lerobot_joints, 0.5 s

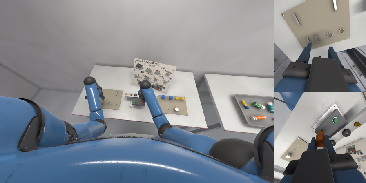R joints -28 14 94 0 -108 -117, 464 -12 144, 0 -1 -100, 57 82 -1, 30. L joints 24 10 99 0 -109 -54, 458 383 143, 0 0 -100, -50 -87 0, 59. Torso joints 834. Base. Head 6 59. Camera 98 7 894, 51 5 -86, 10 -99 0
{"right_j1.pos": -28.0, "right_j2.pos": 13.7, "right_j3.pos": 94.4, "right_j4.pos": -0.3, "right_j5.pos": -108.3, "right_j6.pos": -117.4, "right_grip.pos": 32, "left_j1.pos": 23.9, "left_j2.pos": 10.1, "left_j3.pos": 99.0, "left_j4.pos": -0.1, "left_j5.pos": -108.9, "left_j6.pos": -53.8, "left_grip.pos": 63, "t1.pos": 834.0, "forward.pos": 0.0, "left.pos": 0.0, "turn_left.pos": 0.0, "pan.pos": 5.9, "tilt.pos": 59.2}

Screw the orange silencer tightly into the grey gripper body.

{"right_j1.pos": -35.4, "right_j2.pos": 19.7, "right_j3.pos": 85.7, "right_j4.pos": 0.0, "right_j5.pos": -105.6, "right_j6.pos": -128.4, "right_grip.pos": 22, "left_j1.pos": 23.9, "left_j2.pos": 10.1, "left_j3.pos": 99.0, "left_j4.pos": -0.1, "left_j5.pos": -108.9, "left_j6.pos": -53.8, "left_grip.pos": 63, "t1.pos": 834.0, "forward.pos": 0.0, "left.pos": 0.0, "turn_left.pos": 0.0, "pan.pos": 5.9, "tilt.pos": 59.2}
